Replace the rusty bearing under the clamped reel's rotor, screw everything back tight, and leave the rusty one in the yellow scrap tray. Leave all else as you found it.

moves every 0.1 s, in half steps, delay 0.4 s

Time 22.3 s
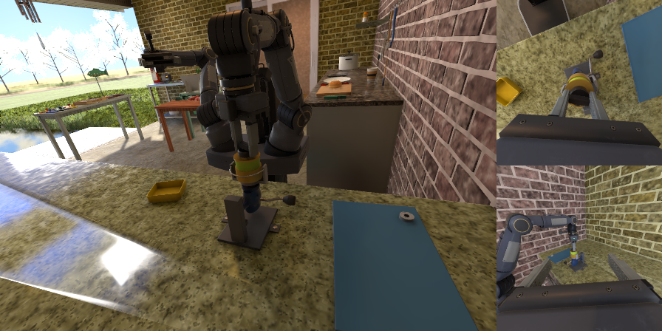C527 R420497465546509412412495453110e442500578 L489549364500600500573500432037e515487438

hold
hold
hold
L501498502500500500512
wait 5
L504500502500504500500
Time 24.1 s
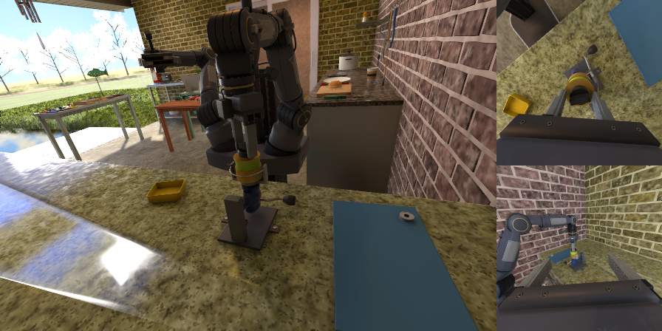C527 R420497465546509412412495453110e442500578 L489549364500600500537500407049e517486437

L503500501500620500500
L503500501498622501500
L502498503498624501500
L502498503500624500500
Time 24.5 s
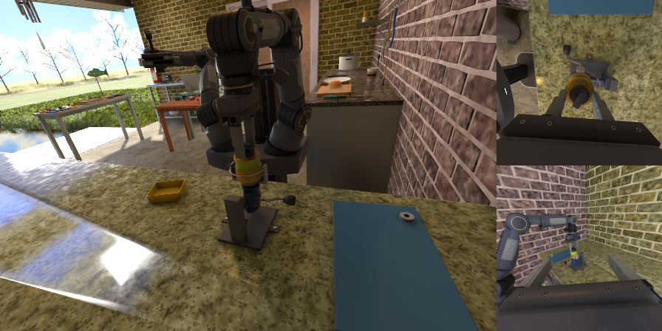C527 R420497465546509412412495453110e442500578 L489549364500600500451500413049e522486435

L501500502500620500500
L500500500500622500500
L503500501500624500500
L504500502500620500500
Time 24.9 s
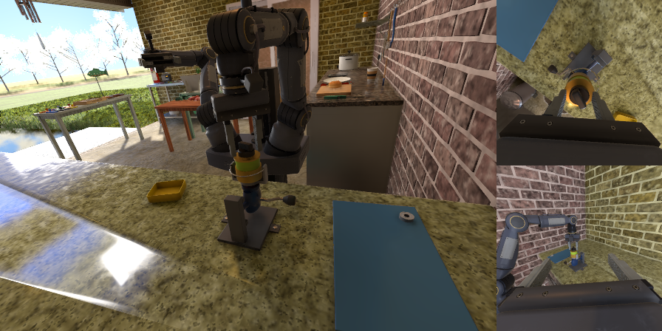C527 R420497465546509412412495453110e442500578 L489549364500600500401500484049e527487433

L502498503500622500500
L501498502500622500500
L501498502498622501500
L501500502498624501500
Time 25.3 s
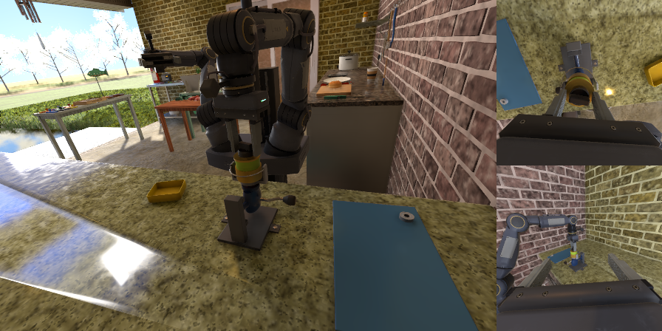C527 R420497465546509412412495453110e442500578 L489549364500600500426500567049e530488430

L501500502499624498500
L501500502499620498500
L501498502500620500500
L502498503500622500500
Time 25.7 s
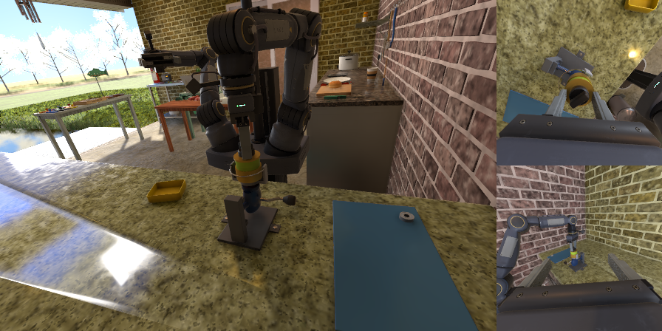C527 R420497465546509412412495453110e442500578 L489549364500600500506500600049e534489428

L503500501500624500500
L501500502500622500500
L501500502500610500500
L501498502500596500460
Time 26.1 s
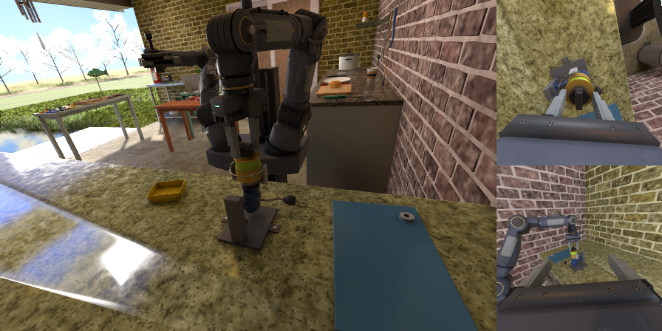C527 R420497465546509412412495453110e442500578 L489549364500600500582500558049e537491426

L501498502500562500460
L501498502501526502460
hold
L502498503498500501462
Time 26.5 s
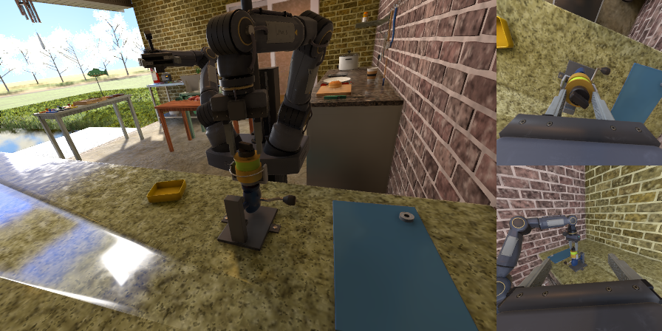C527 R420497465546509412412495453110e442500578 L489550364501600500597499478049e539493424

hold
L502498503500496500500
L502498503500470500500
L501498502500434500500
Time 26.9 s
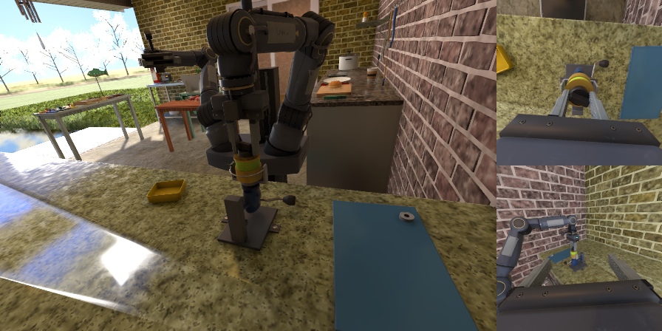C527 R420497465546509412412495453110e442500578 L489549364500600500591500459038e540493423

L501498502500404500500
L501498502500390500500
L502498503500380500500
L502498503500376500500
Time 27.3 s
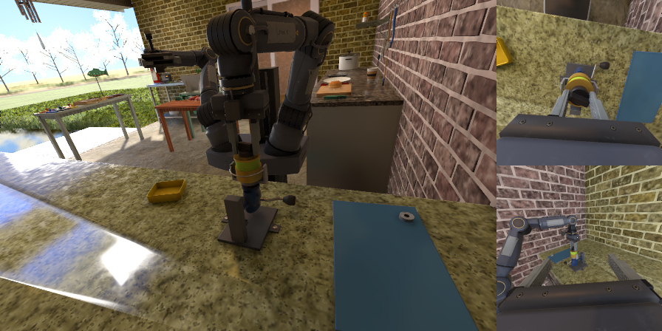C527 R420497465546509412412495453110e442500578 L489549364500600500596500473038e540493423

L502498503500376500500
L502498503500378500500
L502498503500376500500
L502498503500376500500
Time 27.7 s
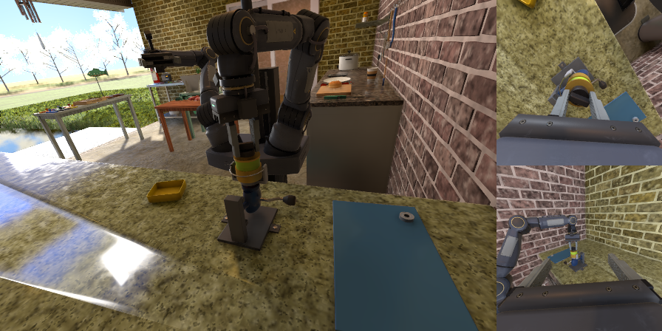C527 R420497465546509412412495453110e442500578 L489549364500600500585500552038e538491425

L502498503500376500500
L501496502500380500500
L501496502500378500500
L502496503500376500500
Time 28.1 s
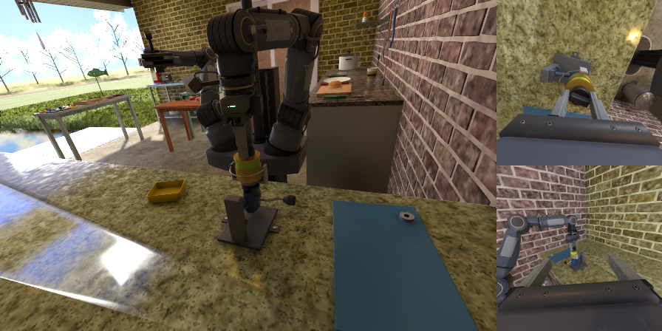C527 R420497465546509412412495453110e442500578 L489549364500600500512500599038e535490428

L502496503500378500500
L502496503500378500500
L502496503500378500500
L502496503500378500500
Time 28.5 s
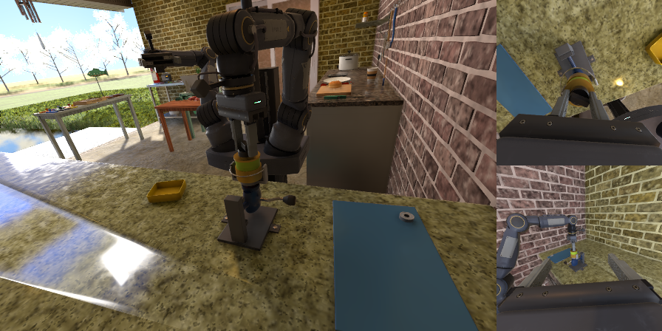C527 R420497465546509412412495453110e442500578 L489549364500600500430500572038e531488430

L501496502500378500500
L501496502500378500500
L501496502500376500500
L501496502500380500500
